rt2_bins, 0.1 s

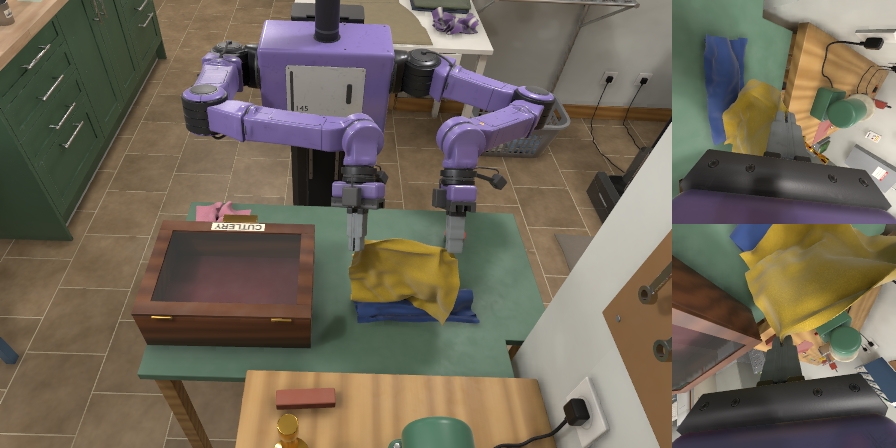R 596 73 220, 65 0 -76, 32 91 27, 2. L 594 268 220, 65 0 -76, 76 0 65, 2. Base. Camera 1200 9 931, -68 2 -73, -1 100 4

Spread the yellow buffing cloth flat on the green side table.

0 121 129 118 128 135 127 244 121 128 117 128 134 127 245 128 128 128
